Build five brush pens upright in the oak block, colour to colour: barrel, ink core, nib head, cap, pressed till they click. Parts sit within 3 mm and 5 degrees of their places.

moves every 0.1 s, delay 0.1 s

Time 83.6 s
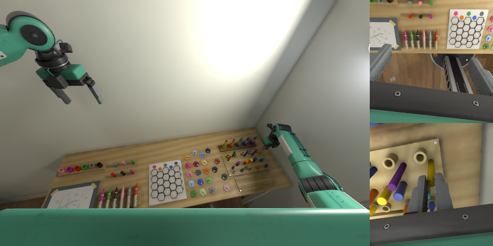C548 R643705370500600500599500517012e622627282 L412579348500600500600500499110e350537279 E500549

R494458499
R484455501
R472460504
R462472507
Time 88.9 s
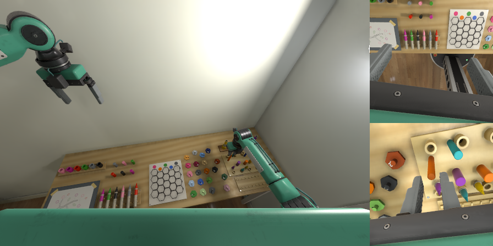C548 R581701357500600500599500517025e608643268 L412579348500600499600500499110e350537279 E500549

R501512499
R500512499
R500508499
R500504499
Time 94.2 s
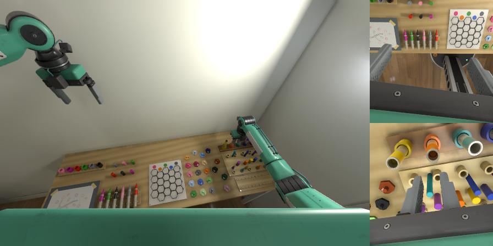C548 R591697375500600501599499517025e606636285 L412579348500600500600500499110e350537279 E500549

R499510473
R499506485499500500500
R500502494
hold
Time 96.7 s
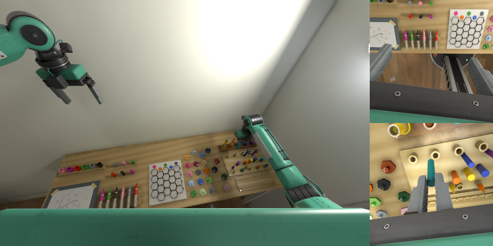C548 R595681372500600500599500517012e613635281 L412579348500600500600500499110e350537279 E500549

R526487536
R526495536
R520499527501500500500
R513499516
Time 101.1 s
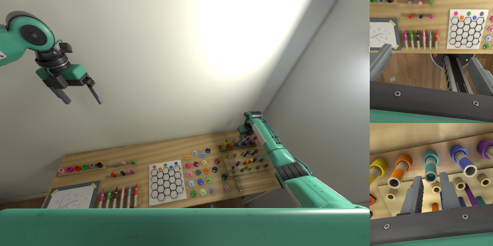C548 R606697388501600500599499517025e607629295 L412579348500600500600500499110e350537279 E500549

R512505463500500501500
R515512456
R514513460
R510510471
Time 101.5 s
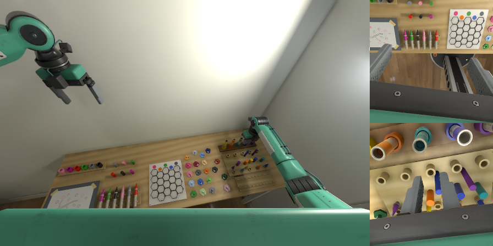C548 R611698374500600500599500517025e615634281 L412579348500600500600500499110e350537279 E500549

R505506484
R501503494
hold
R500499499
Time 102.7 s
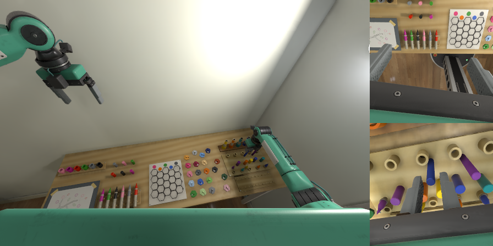C548 R613706366500600500599500517025e616636274 L412579348500600500600500499110e350537279 E500549

R501499499500500500485
hold
hold
R500499499500500500497
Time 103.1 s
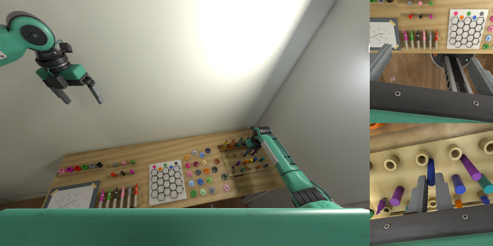C548 R614707366500600500599500517012e616636274 L412579348500600500600500499110e350537279 E500549

R500498499
R500492499
R500484499
R500472499
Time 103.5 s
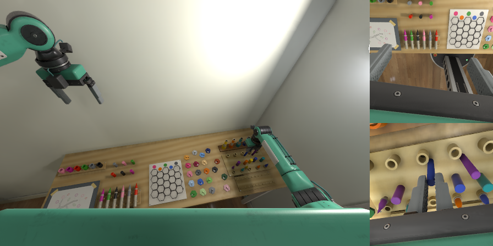C548 R614704366500600500599500517012e617636274 L412579348500600500600500499110e350537279 E500549

R501460500
R503454505
R504455512
R507463524
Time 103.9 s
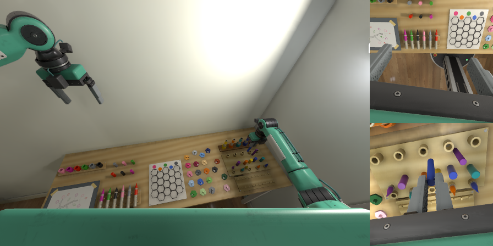C548 R614688368500600500599500517012e621633274 L412579348500600500600500499110e350537279 E500549

R510473534
R512485540
R512494540
R509498530
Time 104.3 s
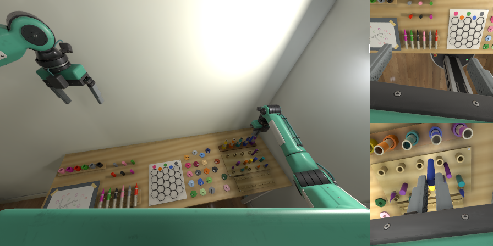C548 R619678383500600499599500517012e619626287 L412579348500600500600500499110e350537279 E500549

R506499518501500500500
R503499507
R501499501
hold
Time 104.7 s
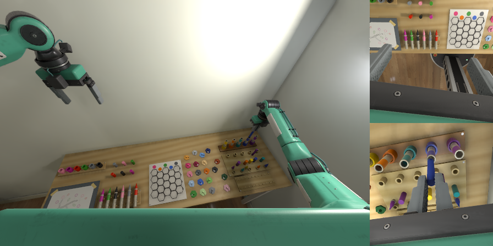C548 R621678390499600500599501517012e616622297 L412579347500600500600500499110e350537278 E500549

hold
hold
hold
R500503499500500499500
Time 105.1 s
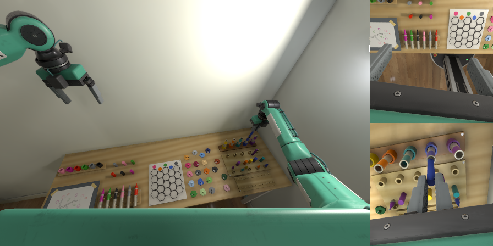C548 R621678390500600500599500517012e615622297 L412579348500600500600500499110e350537279 E500549

R500507498
R500511498500500499500
R500514499
R500521499
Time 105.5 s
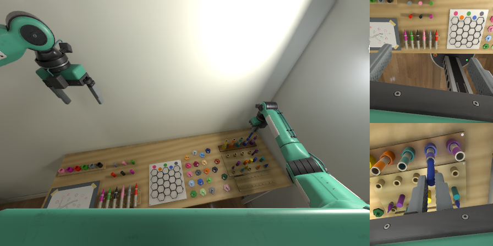C548 R621682390501600500599499517012e615622297 L412579348500600500600500499110e350537279 E500549

R500526499
R500529499
R500528499
R499521499
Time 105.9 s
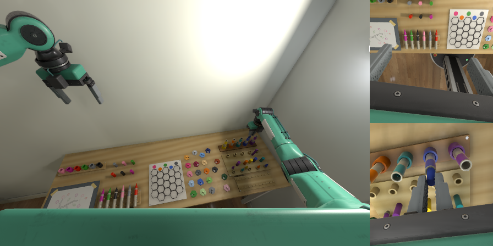C548 R621694391501600500599499517012e611623298 L412579348500600500600500499110e350537279 E500549

R500512498
R501504498
hold
R500499499
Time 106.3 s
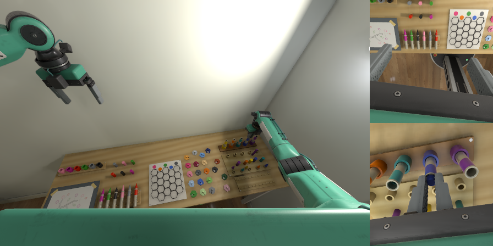C548 R621699390501600500599499517012e609624299 L412579348500600500600500499110e350537279 E500549

hold
R500499499500500500513
hold
hold
hold
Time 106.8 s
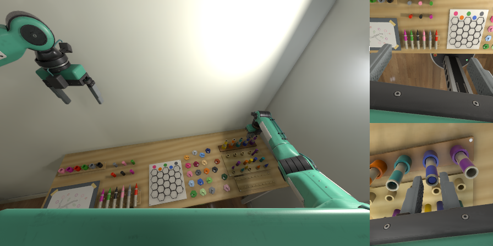C548 R621699390501600500599499517025e609624300 L412579348500600500600500499110e350537279 E500549

R500497498
R500491497
R502486494
R507491482
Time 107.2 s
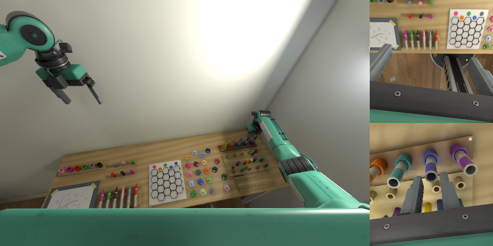C548 R621697390501600500599499517025e610624299 L412579348500600500600500499110e350537279 E500549

R512501468500500501500
R515510459
R517514457500500501500e521509462
R513512465
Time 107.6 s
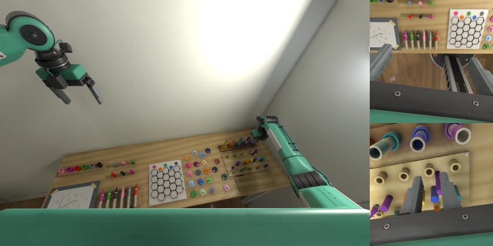C548 R626698376500600500599500517025e617629286 L412579348500600500600500499110e350537279 E500549

R509507477
R504503489
hold
R499500499
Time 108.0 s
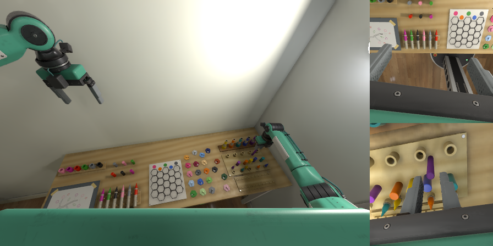C548 R629701368500600500599500517025e622630276 L412579348500600500600500499110e349537279 E500549

hold
hold
hold
R500506499
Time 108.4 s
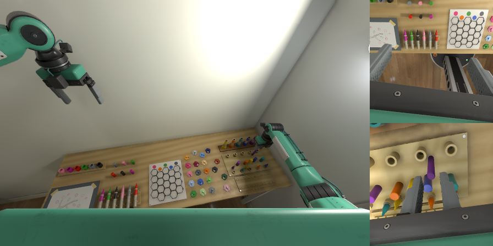C548 R629701368500600500599500517025e622630276 L412579348500600500600500499110e350537279 E500549

R500513499500500501500
R500512499
R500507499
R500503499
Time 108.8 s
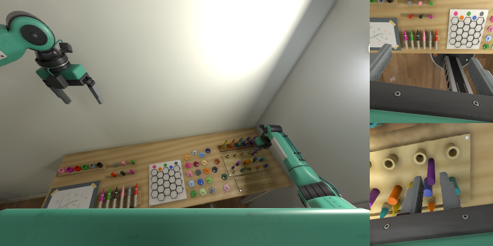C548 R629706368499600500599501517025e621631277 L412579348500600500600500499110e350537279 E500549

hold
hold
R500499499500500500485
hold
hold
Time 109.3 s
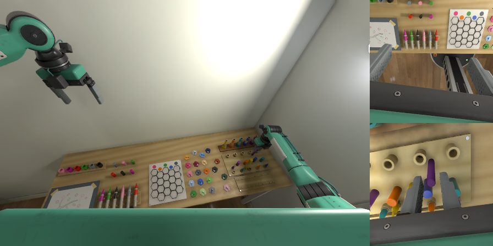C548 R629707368499600500599501517025e620631278 L412579348500600500600500499110e350537279 E500549

R500499499500500500497
R500498499
R500492499
R500484499
R500471498
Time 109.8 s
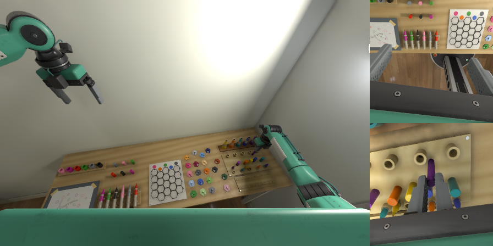C548 R629705368499600500599501517012e621631277 L412579348500600500600500499110e350537279 E500549

R501460500
R502454505
R503455512
R505463524500500500500
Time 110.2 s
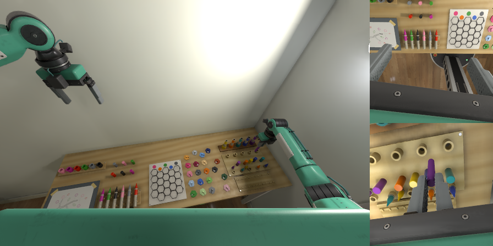C548 R629690369499600500599501517012e625628276 L412579348500600500600500499110e350537279 E500549

R508473536
R510485541
R510494541
R508498530
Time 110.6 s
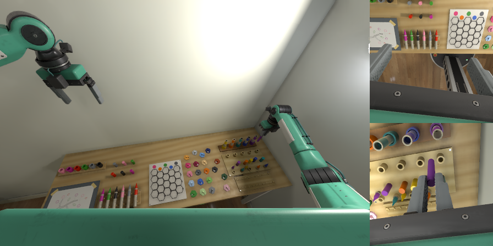C548 R633678383499600500599501517012e623621291 L412579348500600500600500499110e350537279 E500549

R504499518
R502499507
hold
hold
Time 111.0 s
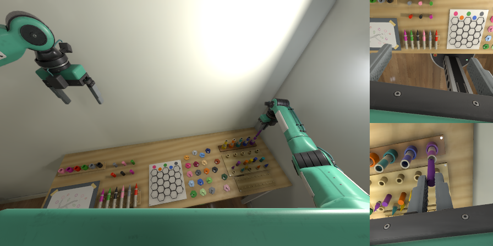C548 R635678393499600500599501517012e618615301 L412579347500600500600500499110e350537278 E500549

hold
R500504499
R500508499500500499500
R500511499
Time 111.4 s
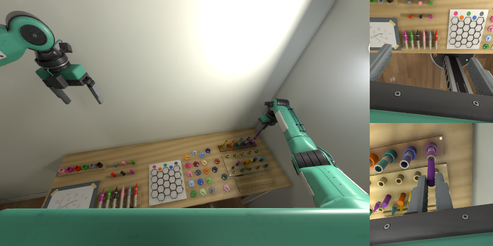C548 R635679393499600500599501517012e618615301 L412579348500600500600500499110e350537279 E500549

R500513499
R499519498
R500526498
R500529499
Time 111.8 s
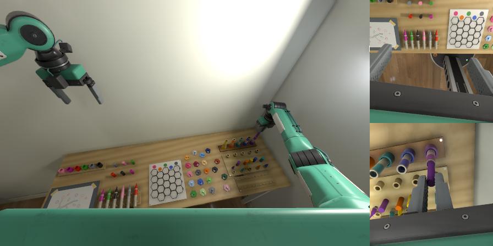C548 R635686393500600500599500517012e615616303 L412579348500600500600500499110e350537279 E500549

R500528499
R499521498
R499512498
R500504498
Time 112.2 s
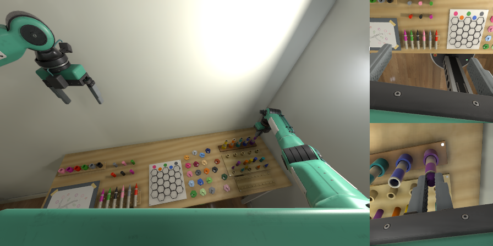C549 R635698393500600499599500517012e610615307 L412579348500600500600500499110e350537278 E500549

hold
R500499498
hold
hold
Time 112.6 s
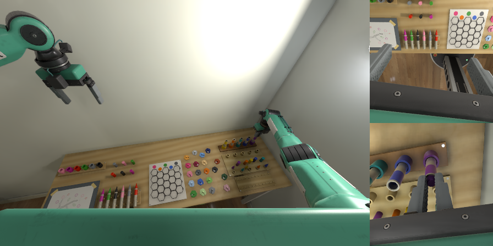C548 R635699393500600500599500517012e609615308 L412579348500600500600500499110e349537279 E500549

R500499498500500500513
hold
hold
hold
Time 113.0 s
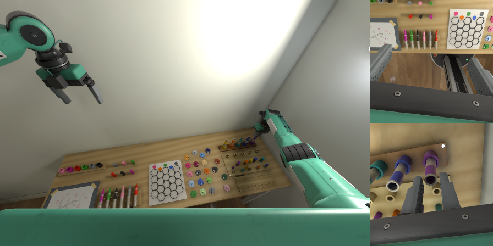C548 R635699393500600500599500517025e609615308 L412579348500600500600500499110e350537279 E500549

R500497498
R499491497
R497486494
R492490482
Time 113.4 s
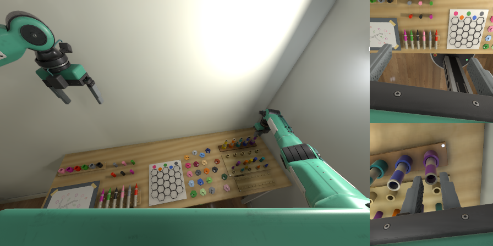C548 R635698393500600500599500517025e610615307 L412579348500600500600500499110e350537278 E500549

R485498470
R481506459
R477511454
R476514453500500501500
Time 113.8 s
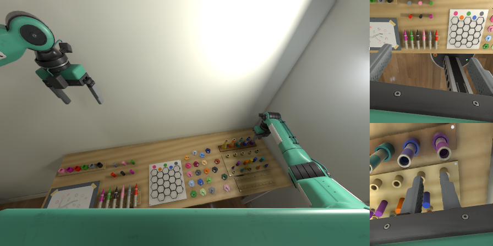C548 R629697382501600500599499517025e617626290 L412579347500600500600500499110e349537279 E500549

R476515453
R476515454
R476515454e508510459
R477514454e507508461
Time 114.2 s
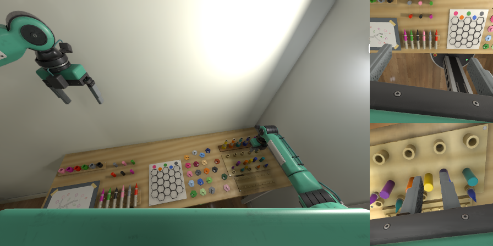C548 R619703362500600500599500517025e621634270 L412579348500600500600500499110e350537279 E500549

R478513457
R483509467
R490506478
R495503489
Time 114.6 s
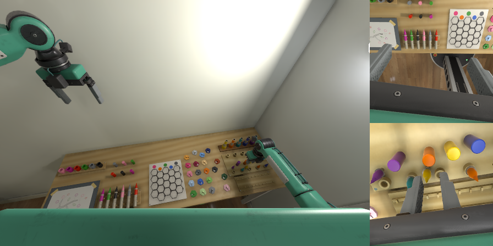C548 R609708345500600500599500516025e623637254 L412578348500600500600500499110e350537279 E500549

hold
hold
hold
R501507499
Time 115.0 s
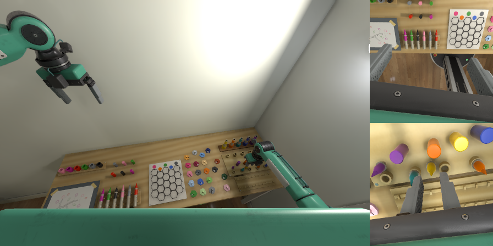C548 R608709342500600500599500516025e623637252 L412579348500600500600500499110e350537279 E500549

R501516499
R500524499
R499526500
R500520499
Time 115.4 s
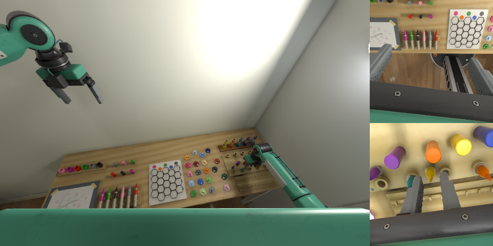C548 R608716343500600499599500516025e621639253 L412578348500600500600500499110e350537279 E500549

R500510499501500500500
R500503499
hold
hold
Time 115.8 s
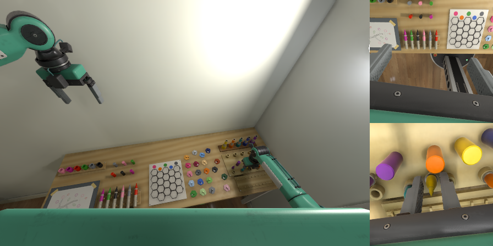C548 R608722342500600500599500516025e619640253 L412578348500600500600500499110e350537279 E500549

R500499499500500500484
hold
hold
hold
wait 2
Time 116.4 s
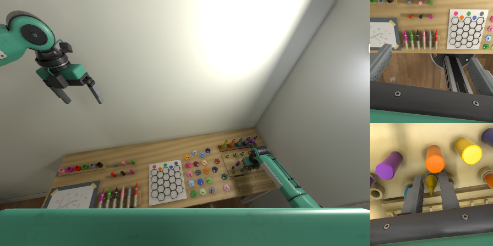C548 R608722342500600500599500517015e619640253 L412578348500600500600500499110e350537279 E500549

hold
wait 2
R501492500
R500483500
R497470503
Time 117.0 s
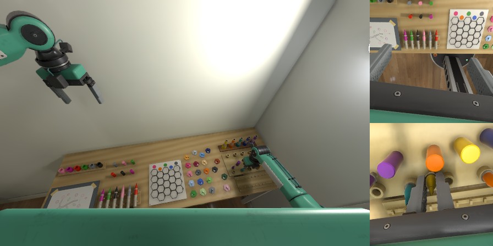C548 R608719343500600500599500516014e620640253 L412578348500600500600500499110e350537279 E500549

R493461508
R487459517
R481464525
R475472532
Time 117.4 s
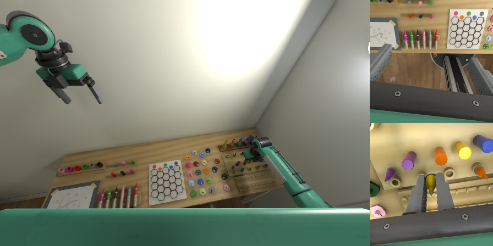C548 R604704348500600500599500517014e622638256 L412578348500600500600500499110e350537280 E500549

R472479536
R471484537
R472485537
R472485537
